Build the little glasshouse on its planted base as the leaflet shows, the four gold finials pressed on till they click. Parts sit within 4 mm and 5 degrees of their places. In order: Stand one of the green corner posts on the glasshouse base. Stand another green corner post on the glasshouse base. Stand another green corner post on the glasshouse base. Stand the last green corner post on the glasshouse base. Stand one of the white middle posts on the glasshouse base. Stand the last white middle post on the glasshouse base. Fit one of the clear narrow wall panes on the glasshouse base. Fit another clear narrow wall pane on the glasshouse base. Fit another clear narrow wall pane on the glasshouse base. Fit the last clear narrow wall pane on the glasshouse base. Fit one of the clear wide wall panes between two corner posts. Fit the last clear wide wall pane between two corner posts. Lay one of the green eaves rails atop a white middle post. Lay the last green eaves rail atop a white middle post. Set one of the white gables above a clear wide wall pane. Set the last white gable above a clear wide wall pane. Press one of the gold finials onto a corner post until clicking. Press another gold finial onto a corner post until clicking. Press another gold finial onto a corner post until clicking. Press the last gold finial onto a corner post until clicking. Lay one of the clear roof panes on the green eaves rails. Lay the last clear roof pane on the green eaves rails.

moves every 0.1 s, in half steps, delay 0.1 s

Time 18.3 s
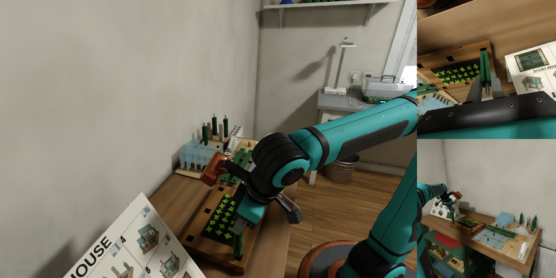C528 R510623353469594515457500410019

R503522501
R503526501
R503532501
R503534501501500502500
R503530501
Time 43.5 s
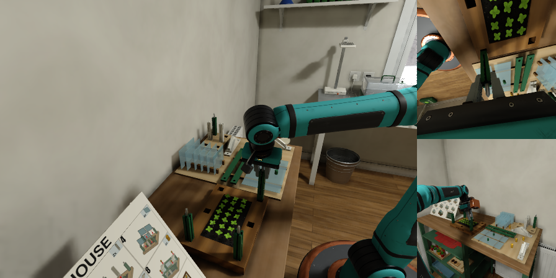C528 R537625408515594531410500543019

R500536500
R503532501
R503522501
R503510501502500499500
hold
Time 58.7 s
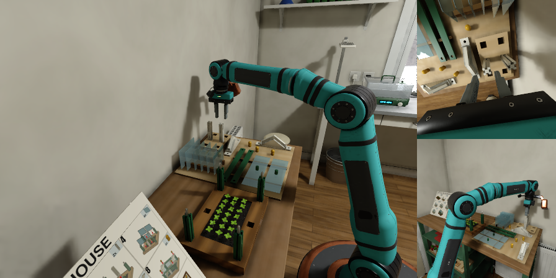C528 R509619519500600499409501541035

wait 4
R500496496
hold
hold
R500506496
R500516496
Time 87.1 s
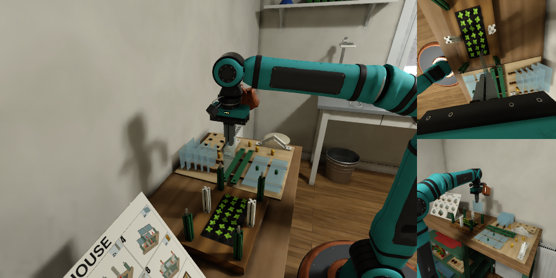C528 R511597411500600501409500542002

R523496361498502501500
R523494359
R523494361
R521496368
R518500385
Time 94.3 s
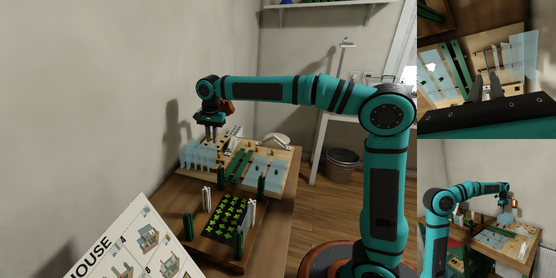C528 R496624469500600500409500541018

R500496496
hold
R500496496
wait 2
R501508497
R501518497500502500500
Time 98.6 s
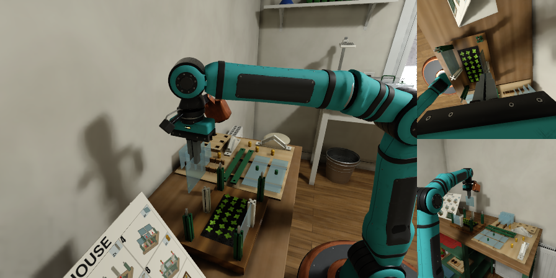C528 R484596386500600500410500543002

R499522485
hold
R503502501
hold
hold
hold
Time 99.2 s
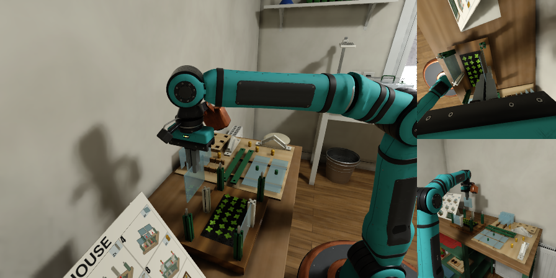C528 R483599382500600500410500543002

hold
R504496503
R504496505
hold
R504498503
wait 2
R502508499
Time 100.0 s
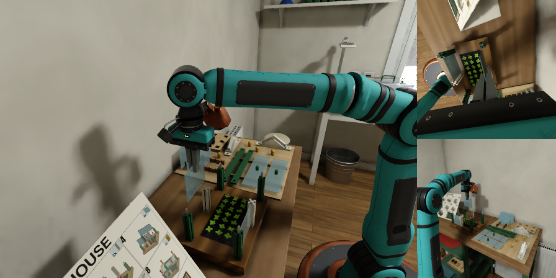C528 R483599383500600500410500543002

R501518497
R501534497
R501542497
R502548499
R503550501
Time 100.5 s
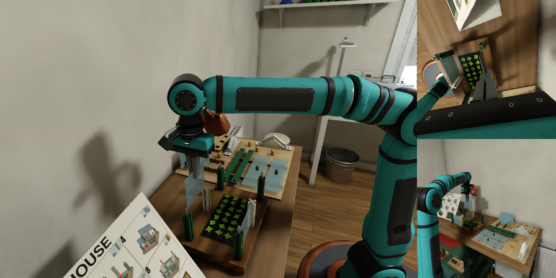C528 R483605382500600500410500543002

R503560501
R503570501
R503580501
R503586501
R503584501
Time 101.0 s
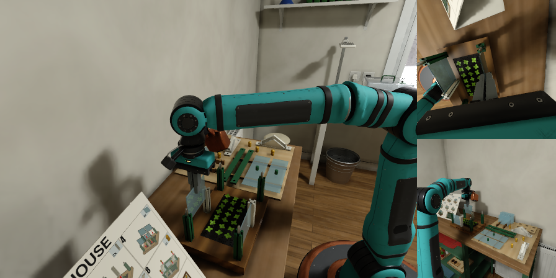C528 R483619382500600499410500543002

R503576501
R503556501
R503534501
R503516501
hold
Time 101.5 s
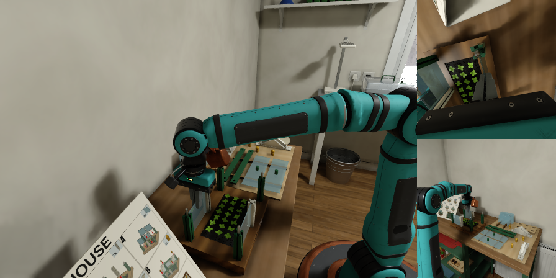C528 R483632382500600500410500543002

hold
R502500499500500500513
hold
hold
hold
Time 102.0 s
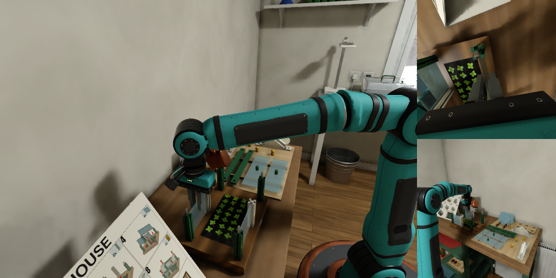C528 R483633382500600500410500543015

R503494501
R503486501
R502472504
R503448507
R504430518
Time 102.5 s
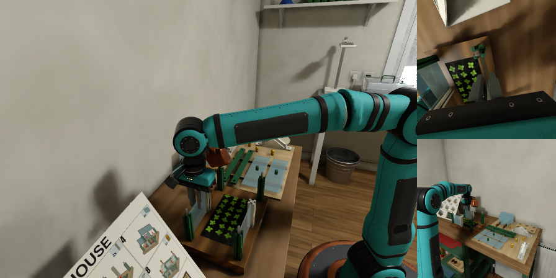C528 R483630382500600500410500543015

R505436548
R506456583
R510480615
R511492632
R512496638500498500500
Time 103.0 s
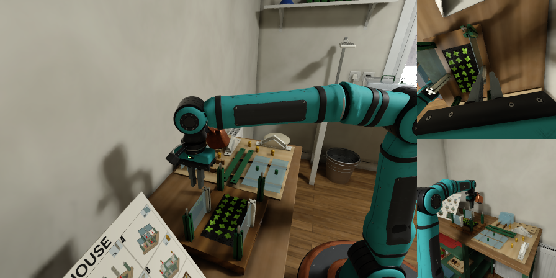C528 R484621396500600499410500543015

R512498638500498500503
R511498638
R511498640
R511498640
R511500640502498499500
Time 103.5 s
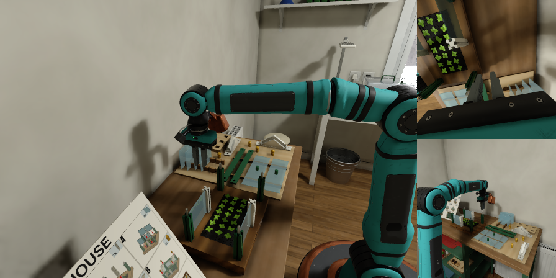C528 R486621424500600499409501542018

R511500640
R511500640
R512498639
R511498637
R511500629502498499500
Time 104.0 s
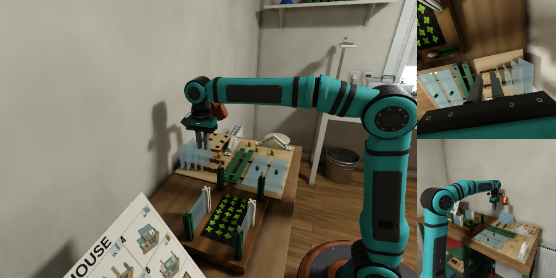C528 R488621452501600499409501541018

R509502614
R508512582
R505518548
R503518518
hold
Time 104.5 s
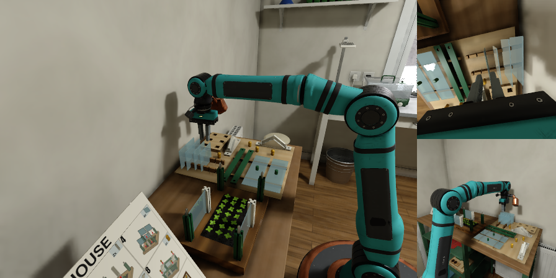C528 R489623471501600499408501540018

hold
hold
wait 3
R500496496
hold
hold
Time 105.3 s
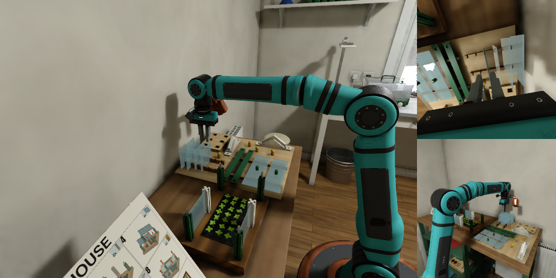C528 R489624471501600499408501540018

R501498497
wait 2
R502506499
R500518500499500498500
R500538500
R500554500
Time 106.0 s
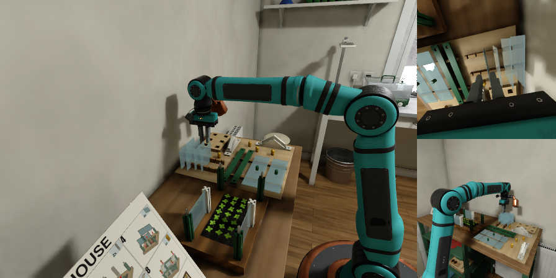C528 R489626471501600499408502540018

R501558497
R503552497
R503536497
R502526499
R502512499
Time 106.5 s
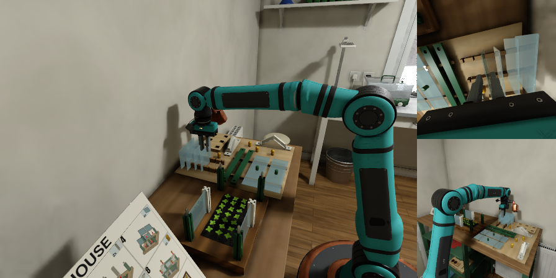C528 R489637471502600499408502540018

hold
hold
R501498497500502500482
hold
hold
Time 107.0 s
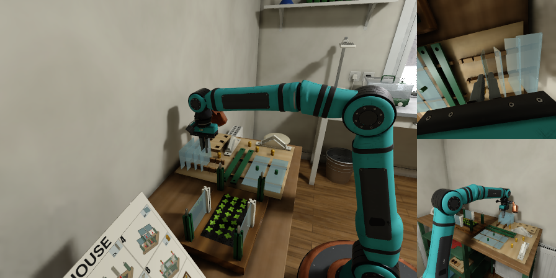C528 R489638471502600499409502540003

hold
R502496499
R502486499
R502470499
R504448498
R503430497
R507404492
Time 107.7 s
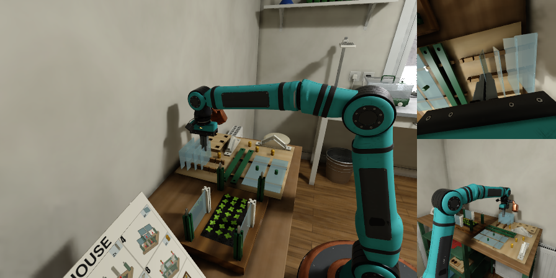C528 R489635471502600499409502541002

R516388482
R535384460
R555396436
R573420413
R583442397
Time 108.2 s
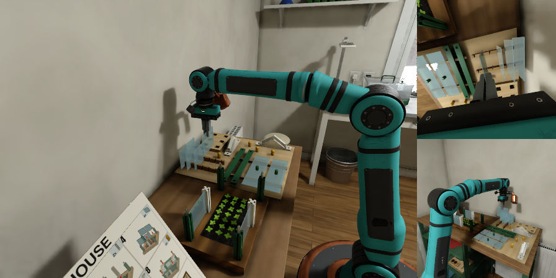C528 R493615466502600499409502541002

R586458389
R585464385501502502500
R580464381
R577464378
R570464373
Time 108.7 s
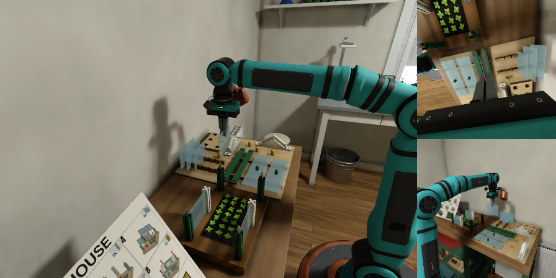C528 R509605445501600500409501542002

R565464373498502501500
R559464371
R556464368
R550464366
R545468366
